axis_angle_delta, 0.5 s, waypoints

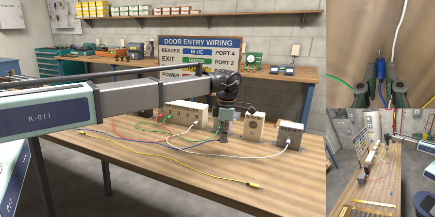R 823 98 929, 0 0 -100, -48 -87 0, 12. Base. Camera 323 -562 1345, 34 88 -35, 93 -36 -1

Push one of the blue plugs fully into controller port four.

position: -4.2 12.2 0.9; rotation: 0.01 0.01 1.00 37.3; gripper: 0.0
